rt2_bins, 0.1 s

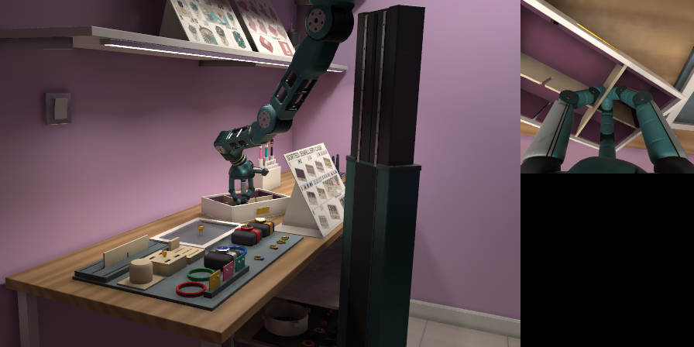R 161 -450 61, -5 -3 -100, 95 32 -6, 0, tips 0 -12 153, 6 3 150, -6 3 152. Base. Camera 783 1263 489, -37 -91 -17, -93 37 2

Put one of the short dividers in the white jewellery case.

0 128 128 127 128 128 128 246 128 128 128 128 128 128 128 128 128 128 128 128
